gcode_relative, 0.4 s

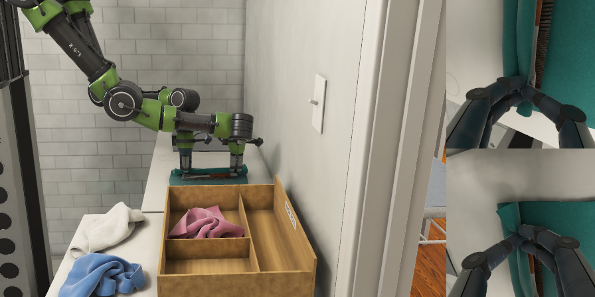R 637 -49 44, 0 37 -93, 1 -93 -37, 0, tips 0 -5 145, 12 6 146, -12 7 146. L 473 -53 46, 0 37 -93, 0 -93 -37, 0, tips 0 10 144, 12 -3 146, -12 -2 147. Base. Camera 494 -1484 602, 7 94 -32, 100 -7 1

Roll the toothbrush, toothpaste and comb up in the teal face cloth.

T1 G91 G1 X0.1 Y-3.5 Z-3.6 A-1.1 B0.2 C-0.5 S0.0
T2 G91 G1 X0.2 Y-2.4 Z-3.1 A-1.0 B0.1 C-0.5 S0.5
